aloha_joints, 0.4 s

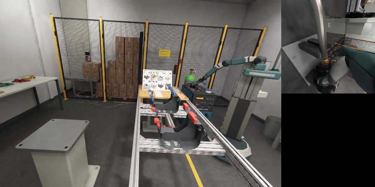R joints 109 95 49 -11 -76, -207 -685 -5, -71 -28 -64, 55 -80 -26, 68, tips 15 6 124, 21 88 125, 4 90 125. Torso joints 937. Base. Camera 2026 -226 517, -75 -56 -34, -61 79 5
[1.903, 1.651, 0.853, -0.198, -1.330, 0.71, 0.015, 0.006, 0.124, 0.021, 0.088, 0.125, 0.004, 0.090, 0.125, 0.937, 0.000, 0.000, 0.000]

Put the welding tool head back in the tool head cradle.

[1.905, 1.639, 0.886, -0.220, -1.328, 0.56, 0.015, 0.019, 0.124, 0.021, 0.080, 0.125, 0.004, 0.087, 0.125, 0.937, 0.000, 0.000, 0.000]
